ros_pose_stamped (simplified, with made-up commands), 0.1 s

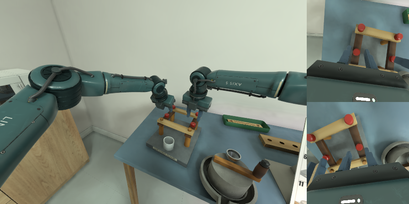R 576 -152 171, 19 -8 -98, -59 -81 -5, 40. L 653 -26 164, 50 -28 -82, -49 -87 0, 40. Base. Camera 121 7 475, 89 7 -45, 8 -100 0
right_pose: {position: {x: 0.5764, y: -0.1521, z: 0.1710}, orientation: {x: 0.946, y: -0.309, z: 0.102, w: 0.010}}
right_gripper: {position: 0.0398}
left_pose: {position: {x: 0.6529, y: -0.0261, z: 0.1643}, orientation: {x: 0.922, y: -0.244, z: 0.290, w: 0.075}}
left_gripper: {position: 0.0397}
base: {forward: 0.0000, left: 0.0000, turn_left: 0.000}

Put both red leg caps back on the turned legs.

right_pose: {position: {x: 0.5779, y: -0.1575, z: 0.1613}, orientation: {x: 0.960, y: -0.253, z: 0.120, w: 0.029}}
left_pose: {position: {x: 0.6529, y: -0.0257, z: 0.1645}, orientation: {x: 0.922, y: -0.244, z: 0.289, w: 0.076}}
base: {forward: 0.0000, left: 0.0001, turn_left: 0.000}
